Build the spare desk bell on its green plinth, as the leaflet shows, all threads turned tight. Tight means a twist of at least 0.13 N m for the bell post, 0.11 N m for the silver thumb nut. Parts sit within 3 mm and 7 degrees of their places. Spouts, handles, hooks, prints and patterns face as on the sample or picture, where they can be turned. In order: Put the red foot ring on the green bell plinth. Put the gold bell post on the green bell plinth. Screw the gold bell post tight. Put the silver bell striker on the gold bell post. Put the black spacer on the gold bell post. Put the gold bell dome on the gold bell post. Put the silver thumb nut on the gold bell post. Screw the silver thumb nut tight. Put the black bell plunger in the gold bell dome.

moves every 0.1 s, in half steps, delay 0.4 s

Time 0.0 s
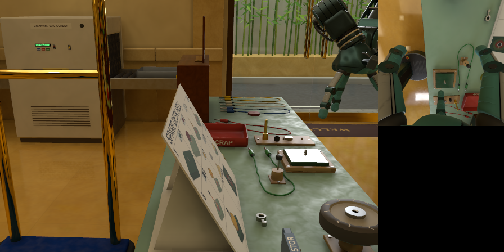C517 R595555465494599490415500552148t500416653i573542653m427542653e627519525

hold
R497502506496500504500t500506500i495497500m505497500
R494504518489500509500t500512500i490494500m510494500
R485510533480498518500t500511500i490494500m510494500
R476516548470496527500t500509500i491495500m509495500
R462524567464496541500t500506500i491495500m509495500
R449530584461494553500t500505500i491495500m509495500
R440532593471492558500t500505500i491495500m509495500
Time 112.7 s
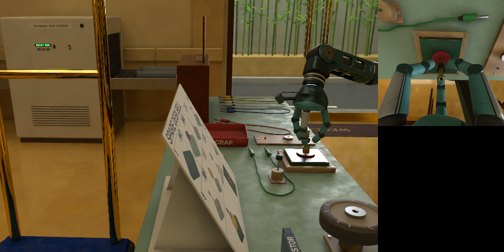C517 R588587512500600501552499585032t500476652i521512653m479512653e660541541

R497448495
R488436486498498501500
R464450457498490504500
R440474432496482505500
R437500427498482501500
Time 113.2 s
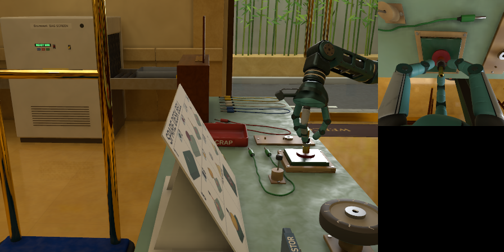C517 R588584512500600501552499585032t500476652i521512653m479512653e660541541

R444516439501486497500
R463522460502490496500
R482520481501494497500
R496512493
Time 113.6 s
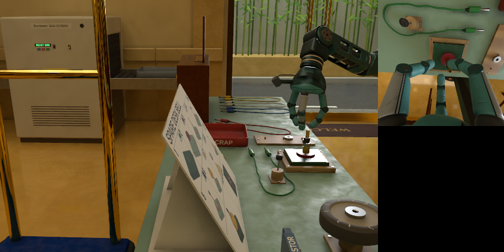C517 R581574503497600499546502589032t500476652i521512653m479512653e651535536

hold
hold
R500502500
B501500499
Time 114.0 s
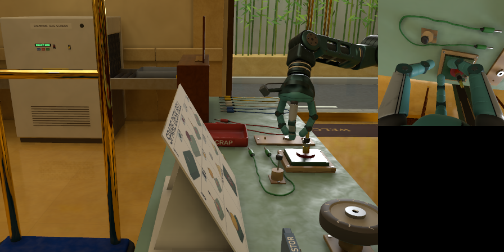C517 R572578494501600500539500592032t500475652i521512653m479512653e641525531

B507500493
B520500482
B534499468
R492506496 B546498457
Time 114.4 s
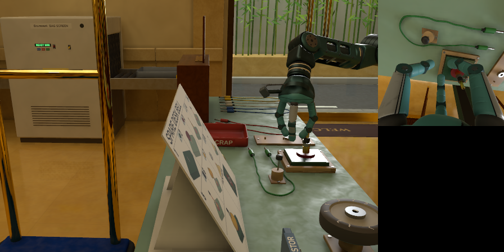C517 R572578494500600500539500592032t500475652i521512653m479512653e641525531

B554498449
B560497446
B562497443
R501498504 B560497444
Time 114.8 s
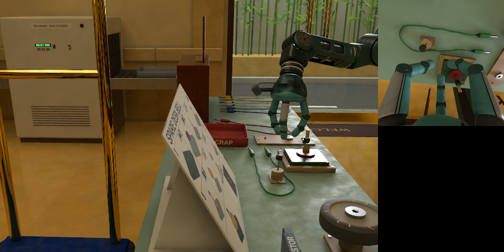C517 R565577496500600499543501590032t500475652i521512653m479512653e635525528

B554497449
B545498457
B534499470
R504496501 B520499482
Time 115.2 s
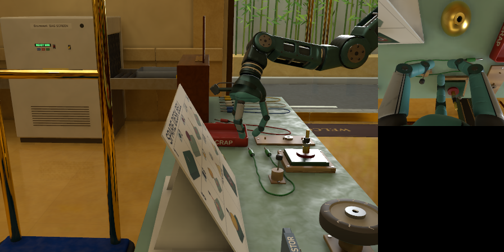C517 R537579502500600500557500582032t500475652i521512653m479512653e613525523

hold
R509494501
R509494501
hold
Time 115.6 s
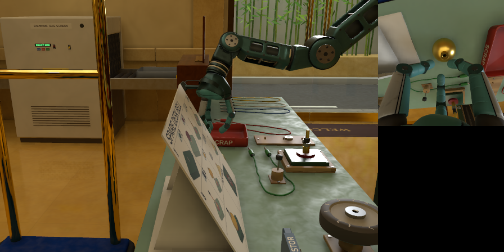C517 R516579510501600500568500574032t500475652i521512653m479512653e594525522

hold
hold
hold
hold
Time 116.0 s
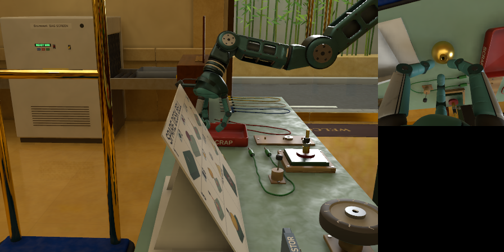C517 R516578512500600499568500573032t500475652i521512653m479512653e593525522

hold
hold
R502514501500498500500
R502528501500496500500
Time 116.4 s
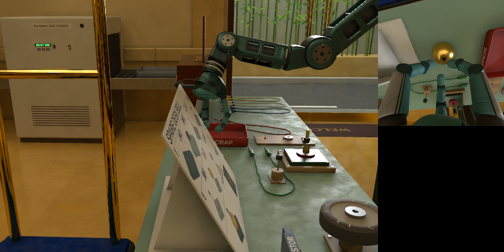C517 R515579511500600500568500573032t500475652i521512653m479512653e593525522

R506546505500492500500
R510554507500490500500
R509554504
R503546502502498501500
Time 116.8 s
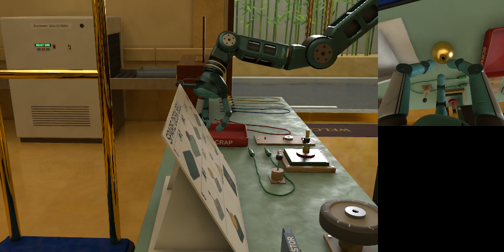C517 R516580512500600500568500574032t500475652i521512653m479512653e593526522

R502534501
R500522500
R500510500
R500502500
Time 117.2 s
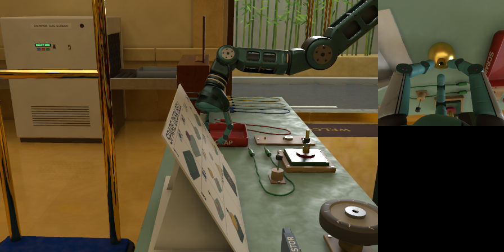C517 R517590512500600500564500577032t500475652i521512653m479512653e594526522

hold
hold
Rt500504500i495497500m504497500
hold
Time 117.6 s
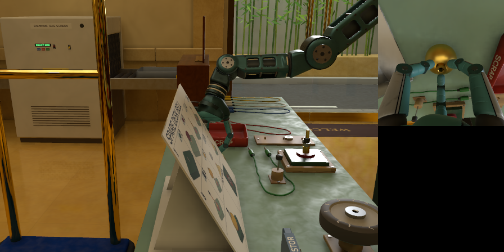C517 R517595513500600500564500577032t500475652i521512653m479512653e593526522

Rt500504501i495497500m505497500
Rt500504501i495497500m505497500
Rt500505500i495497500m501500500
Rt500506499i499500499
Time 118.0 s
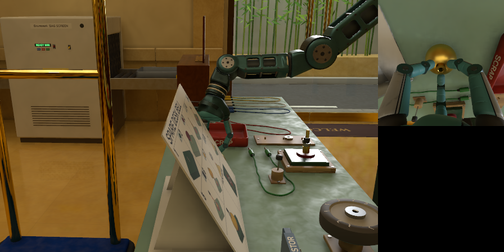C517 R517595513500600500564500577028t500478652i519511653m481511653e593526522

Rt500504498i494497497m506497497
Rt500508496i488493494m513492494
Rt500512494i482490490m519489490
Rt500513493i481490489
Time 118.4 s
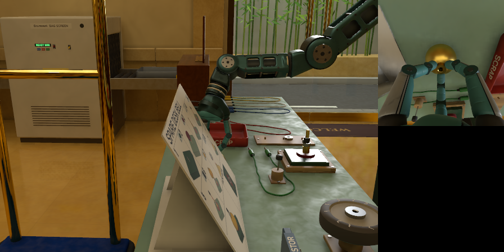C517 R517595513500600500564500577021t500482653i516509654m483510653e593526522

hold
Ri482490490
hold
hold
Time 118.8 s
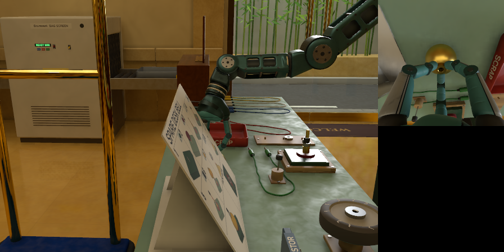C517 R517595513500600500564500577018t500483652i515509653m485509653e593526522

R500488500
R500472500
R500452500500498500500
R502436501500496500500
R502418501500496500500
R502408501498496499500
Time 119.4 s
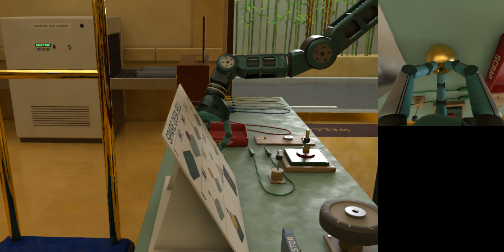C517 R517594513500600501564500577018t500483652i515508653m485509653e593526522

R504414505498496499500
R505432511500496500500
R505454513
R505474511501498498500
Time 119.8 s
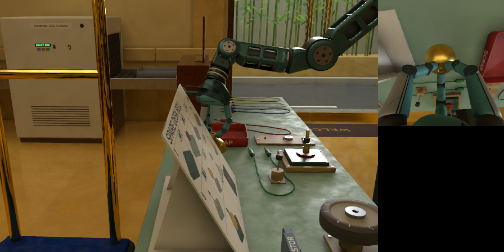C517 R517581513500600500562500578018t500483652i515508653m485509653e594527523

R503490507
R500496503
hold
R501500498
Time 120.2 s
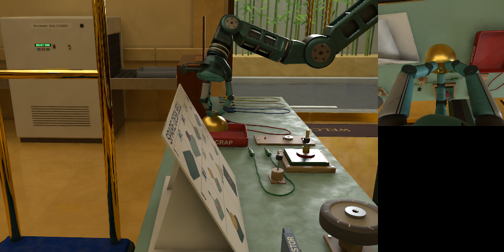C517 R518566515499600500560500580018t500483652i515508653m485509653e593525524

hold
Rt500512494i482491490m518491490
Ri482491490m518491490
R501500498i482491490m518491490
Ri482491490m518491490
Ri482491490m518491490
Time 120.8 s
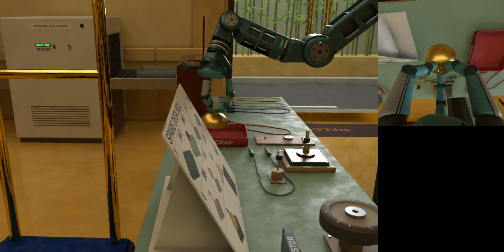C517 R519565515500600500560499580018t500483652i515509653m485509653e592524524

Ri482491490m518491490
Ri482491490m518491490
R502494501i482491490m518491490
R502484501i482491490m518491490e502486501
R500474500i482491490m518491490e502474501
R500476500i482491490m518491490e500476500
Rt500512495i482491490m518491490e502490501
Ri482492490m518491490
Ri482492490m518491490
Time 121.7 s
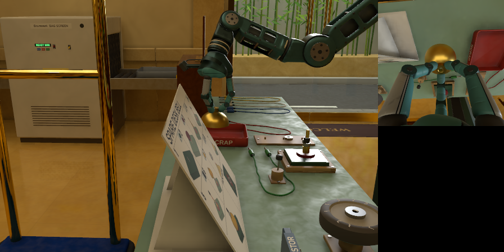C517 R519563515500600500560500580018t500483652i515509653m485509653e592522524

Rt500512494i481492490m518491490
Ri481492490m518491490
Ri481492490m518491490 B499500501
Ri481492490m519491490 B493500505
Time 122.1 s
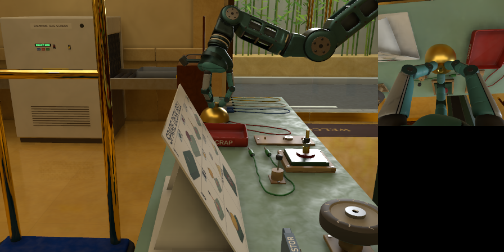C517 R519561515500600500560500580018t500483652i515508653m485509653e593520524

Ri481492490m519491490 B482500512
Ri481492490m519491490 B469500517
R509492502499500502500i481492490m518491490 B458500520
Ri481492490m518491490 B449500526
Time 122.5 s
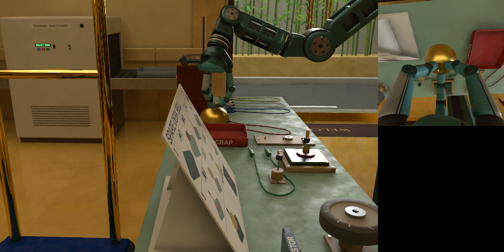C517 R519561515500600500559499580018t500483652i515508653m485509653e593521524

Ri481492490m518491490 B442499533
R503498503i481492490m518491490 B437499538
Ri481492490m518491490 B435499541
Ri481492490m518491490 B436499542
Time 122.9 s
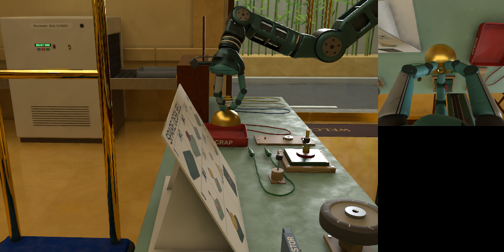C517 R529561510501600501554499584018t500483652i515508653m485509653e603520525

Ri481492490m519491490 B439499542
Ri481492490m519491490 B445499538
Ri481492490m519491490 B452500534
Ri481492490m519491490 B461500528
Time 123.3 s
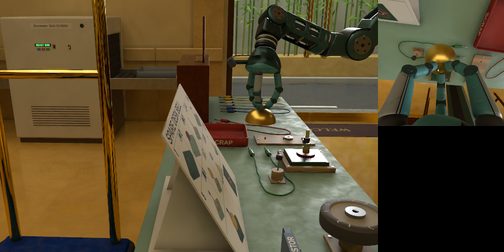C517 R555561509500600500543500590018t500483652i515508653m485509653e626521532

Ri481492490m519491490 B472501521
Ri481492490m519492490 B484501513
R495504496i481492490m519492490
Ri481492490m519492490
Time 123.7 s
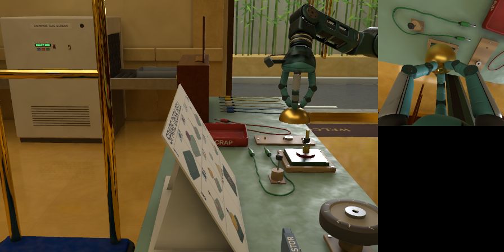C517 R581560511500600500531500595018t500483652i515509653m485509653e649521543

Ri481492490m519492490
Ri481492490m519492490
R502496503i481492490m519492490
Ri481492490m519492490
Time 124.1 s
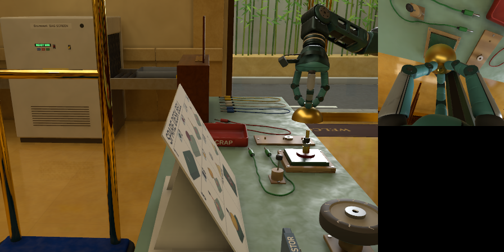C517 R586561511500600500529500596018t500483652i515509653m485509653e652521544

Ri481492490m519492490
Ri481493490m519492490
Ri481493490m519492490
Ri481493490m519492490
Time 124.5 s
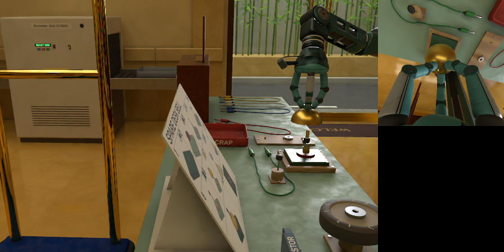C517 R586561510500600500528500596018t500483652i515508653m485509653e652521544

R504504502i481493490m519492490 B500500500
R509514506i481493490m519492490
R511526509i481493490m519492490
R507536507i481493490m519492490
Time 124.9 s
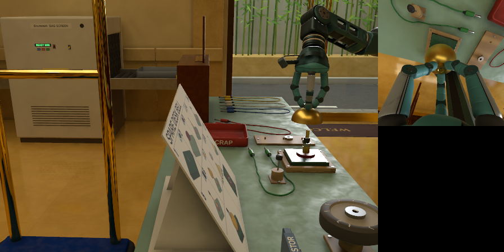C517 R586561510500600500528500596018t500483652i515509653m485509653e652521544

R505542504i481493490m519492490
R503544501i481493490m519492490
R501540502i481493490m519492490
R501532502i481493490m519492490
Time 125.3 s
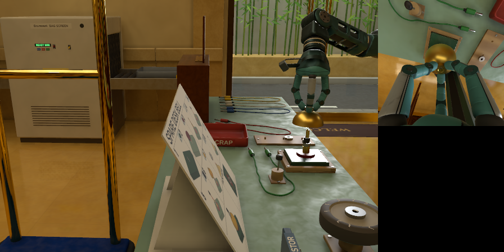C517 R587564511500600500528500596018t500483652i515509653m485509653e654522545

R501522502i481493490m519492490
R502510499i481493490m519492490
Ri481493490m519492490
Ri481493490m519492490
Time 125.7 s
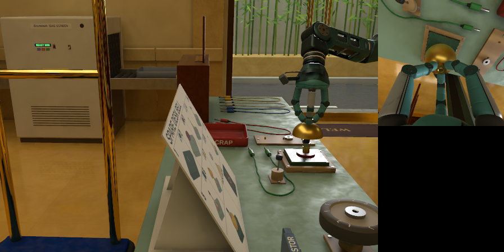C517 R588573512500600500528500596018t500483652i515509653m485509653e656525546

Ri481493490m519492490
Ri481493490m519492490
Ri481493490m519492490
R498498501i481493490m519492490
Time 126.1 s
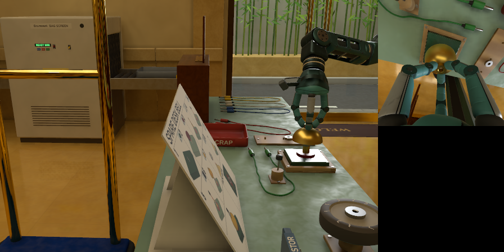C517 R588576512500600500528500596018t500483652i515509653m485509653e656525546

Ri481493490m519492490
Ri480493490m519492490
Ri481493490m519492490
Ri481493490m519492490
Ri481493490m519492490
R501500502i480493490m519492490
R503504501i480493490m519492490
R502506499i481493490m519492490
R502508499i480493490m519492490
R500508500i480493490m519492490
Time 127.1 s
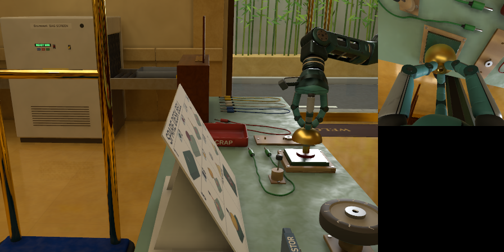C517 R588576512500600500528500596018t500483652i515509653m485509653e656525546

R500510500i480493490m519492490
R500510500i480493490m519492490
R501510502i480493490m519492490
R501510502i480493490m519492490
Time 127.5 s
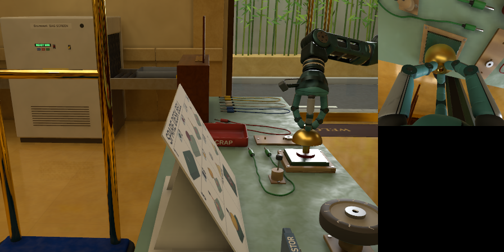C517 R588578512500600500528500596018t500483652i515508653m485509653e657525546

R501510502i480493490m519492490
R501508502t500512495i481493490m519492490
R501508502i480493490m519492490
R501510502i480493490m519492490
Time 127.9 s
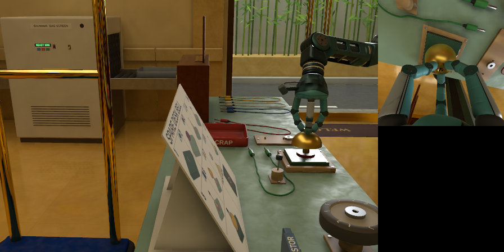C517 R588580512500600500528500596018t500483652i515508653m485509653e657525546

R500510500i481493489m520492489
Ri481494489m519492489
R500498500i481494490m519492490
R500498500t500512494i481494490m519492490
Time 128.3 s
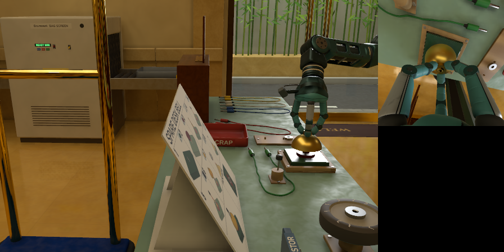C517 R588582512500600500528500596018t500483653i515508653m485509653e657525546

Ri481494490m519492490
Ri481494490m519492490
Ri481494490m519492489
Ri481494490m519492489
